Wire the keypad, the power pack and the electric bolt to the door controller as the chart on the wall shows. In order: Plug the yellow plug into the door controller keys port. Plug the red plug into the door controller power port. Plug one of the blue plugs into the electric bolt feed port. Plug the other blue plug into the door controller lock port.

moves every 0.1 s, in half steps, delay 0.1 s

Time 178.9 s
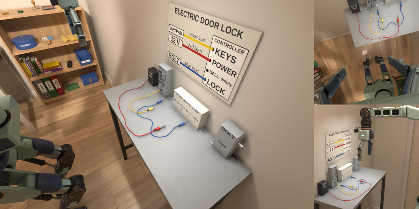C544 R421566415500600500554500416138e350497362

hold
B501499500
B502496499
B504492499
B506488498
B508484498
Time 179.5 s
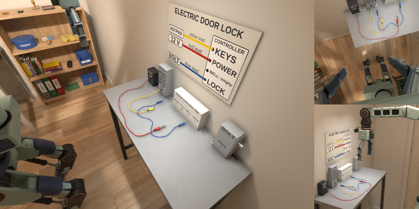C544 R423566414500600500554500416138e351497361

B510480497
B511476497
B513473496
B514471495
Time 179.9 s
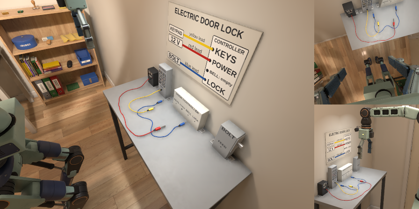C544 R431566408500600500553500415138e359497356

B516469495
B517467495
B517465495
B518463495
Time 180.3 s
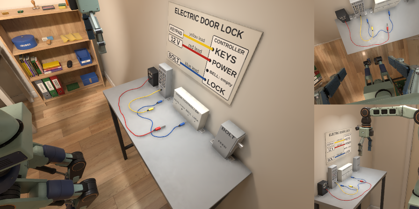C544 R445566399500600500552500414138e372497348

B519462494
B519462494
B518462494
B518462495
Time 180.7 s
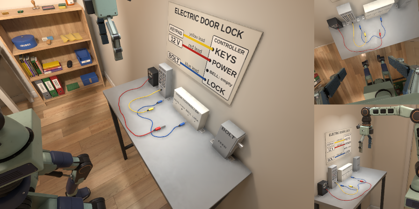C544 R462566388500600500550500414138e388497338

B518463495
B518465495
B517466495
B516469495
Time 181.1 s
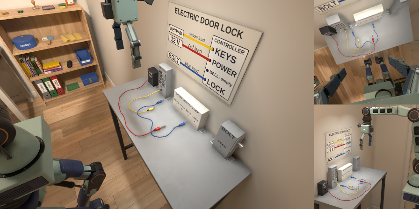C544 R478566376500600500549500413138e403497328

B514471495
B513474496
B511477497
B510480497
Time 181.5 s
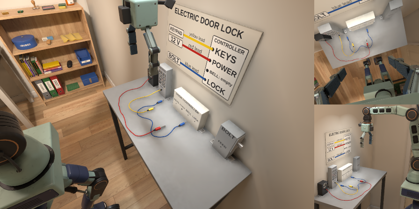C544 R491566366500600500548500412138e416497319

B508484497
B506487498
B504491499
B503495500
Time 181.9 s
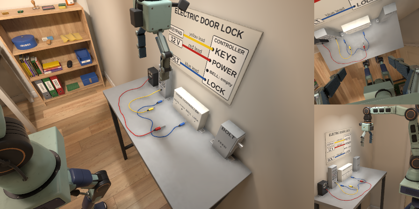C544 R498566361500600500547500412138e422497314

hold
hold
hold
hold
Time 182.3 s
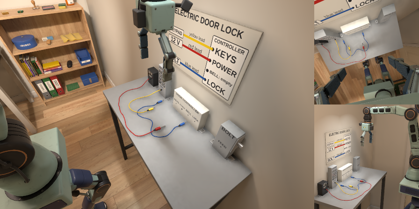C544 R499566360500600500547500412138e424497313

hold
E509499
E533497
E564494
E589492
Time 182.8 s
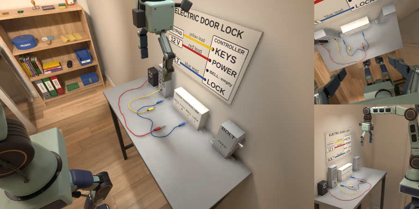C544 R499566360500600500547500412138e424497313

E595491
E580492
E549495
hold
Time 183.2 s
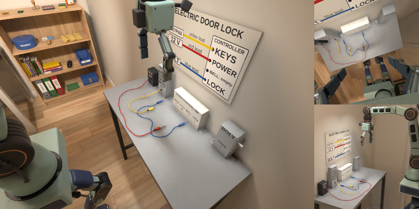C544 R499566360500600500547500412138e424497313

hold
hold
hold
hold
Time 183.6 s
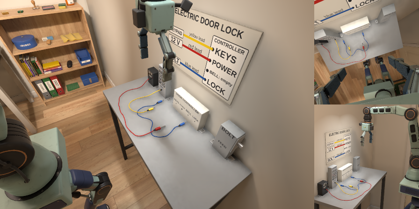C544 R499566360500600500547500412138e424497313

hold
R498506511500500500460
R495516523500500500460
R493532541502500497460
R489548555504500493460
R487566565505500492460
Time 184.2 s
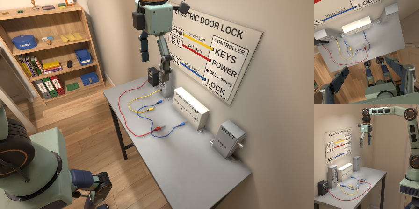C544 R498570365501600501547500412118e424498315

R487582570506500490460
R488590568508498488460
R489592562507498485460
R491596556508500488468
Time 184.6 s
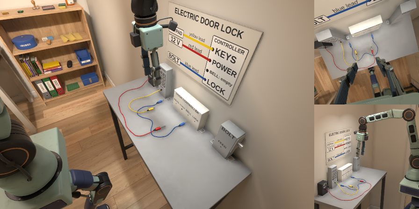C544 R496587380508600504547500412060e425498319

R490602553508500488500
R493604545506500490500
R492606542506498490500
R494606536505498492500
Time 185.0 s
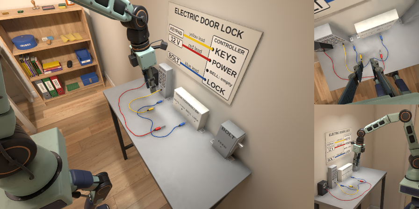C544 R494609391517598508548499412028e428501327

R495606530504500493500
R497596524506500494500
R496582517
R498558511
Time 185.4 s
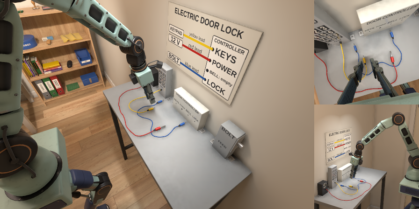C544 R492632398521597511548500412028e434507338

R500538507501500498500
R501518503
hold
hold
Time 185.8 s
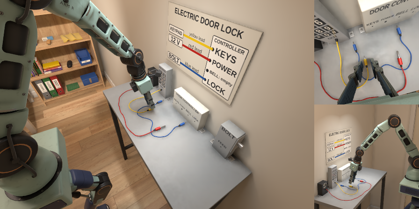C544 R492641400522597512548500412028e436510344

hold
hold
R499508502
R496518502
R494528506500502500500
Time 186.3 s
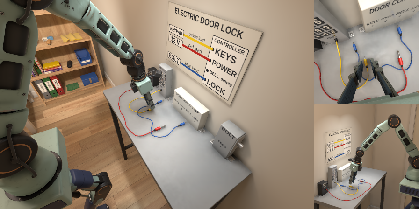C544 R492642400523597512548500412028e436511344

R493534507
R495532504
R497522501
R500510500
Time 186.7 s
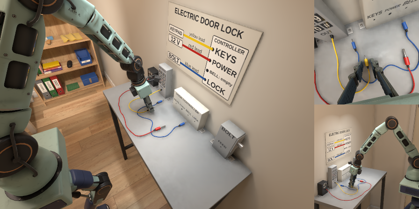C544 R491649401523597512547500412028e437514348

hold
R500500500
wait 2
R500504500500500500472
R500506500
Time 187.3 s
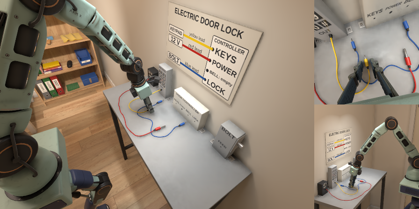C544 R491650401523597512547500412028e438514349

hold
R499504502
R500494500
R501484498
